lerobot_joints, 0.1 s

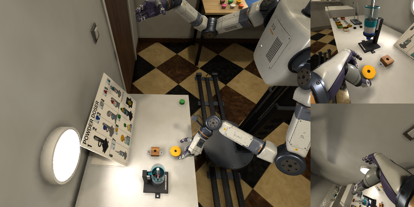R joints 45 28 -14 93 -90 47 -123, 649 -123 1342, 1 100 10, 100 -1 0, 96, tips 15 -12 123, 21 106 124, 4 106 125, -13 107 122, -28 104 102. L joints -4 33 -27 111 -23 -79 132, 483 313 857, 59 -10 -80, -16 -99 0, 53, tips 15 0 125, 15 -93 125, 6 -43 74, -10 -40 66, -21 -39 60. Torso joints 812. Camera 583 654 1734, 4 -58 -81, -100 -5 -2
{"right_j1.pos": 45.2, "right_j2.pos": 28.2, "right_j3.pos": -13.8, "right_j4.pos": 93.4, "right_j5.pos": -89.9, "right_j6.pos": 47.2, "right_j7.pos": -122.7, "right_grip.pos": 100, "right_thumb_x.pos": 14.9, "right_thumb_y.pos": -12.0, "right_thumb_z.pos": 123.1, "right_index_x.pos": 21.1, "right_index_y.pos": 105.6, "right_index_z.pos": 124.2, "right_middle_x.pos": 3.9, "right_middle_y.pos": 106.3, "right_middle_z.pos": 125.3, "right_ring_x.pos": -12.5, "right_ring_y.pos": 106.7, "right_ring_z.pos": 121.6, "right_little_x.pos": -28.1, "right_little_y.pos": 104.3, "right_little_z.pos": 102.2, "left_j1.pos": -4.0, "left_j2.pos": 32.5, "left_j3.pos": -27.3, "left_j4.pos": 110.7, "left_j5.pos": -22.7, "left_j6.pos": -79.5, "left_j7.pos": 131.5, "left_grip.pos": 55, "left_thumb_x.pos": 14.6, "left_thumb_y.pos": -0.1, "left_thumb_z.pos": 124.6, "left_index_x.pos": 14.9, "left_index_y.pos": -93.2, "left_index_z.pos": 125.3, "left_middle_x.pos": 6.5, "left_middle_y.pos": -43.4, "left_middle_z.pos": 74.0, "left_ring_x.pos": -10.2, "left_ring_y.pos": -40.3, "left_ring_z.pos": 65.8, "left_little_x.pos": -21.2, "left_little_y.pos": -38.7, "left_little_z.pos": 59.9, "t1.pos": 811.7}

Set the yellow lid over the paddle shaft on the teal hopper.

{"right_j1.pos": 45.3, "right_j2.pos": 28.2, "right_j3.pos": -13.8, "right_j4.pos": 93.4, "right_j5.pos": -89.8, "right_j6.pos": 47.2, "right_j7.pos": -122.7, "right_grip.pos": 100, "right_thumb_x.pos": 14.9, "right_thumb_y.pos": -12.0, "right_thumb_z.pos": 123.1, "right_index_x.pos": 21.1, "right_index_y.pos": 105.6, "right_index_z.pos": 124.3, "right_middle_x.pos": 3.9, "right_middle_y.pos": 106.3, "right_middle_z.pos": 125.3, "right_ring_x.pos": -12.6, "right_ring_y.pos": 106.7, "right_ring_z.pos": 121.6, "right_little_x.pos": -28.1, "right_little_y.pos": 104.3, "right_little_z.pos": 102.2, "left_j1.pos": -3.4, "left_j2.pos": 31.9, "left_j3.pos": -27.5, "left_j4.pos": 109.0, "left_j5.pos": -23.0, "left_j6.pos": -78.6, "left_j7.pos": 131.7, "left_grip.pos": 56, "left_thumb_x.pos": 14.7, "left_thumb_y.pos": -0.2, "left_thumb_z.pos": 124.6, "left_index_x.pos": 14.9, "left_index_y.pos": -92.9, "left_index_z.pos": 125.1, "left_middle_x.pos": 6.5, "left_middle_y.pos": -43.5, "left_middle_z.pos": 74.1, "left_ring_x.pos": -10.3, "left_ring_y.pos": -40.4, "left_ring_z.pos": 65.2, "left_little_x.pos": -21.8, "left_little_y.pos": -39.4, "left_little_z.pos": 59.2, "t1.pos": 811.6}
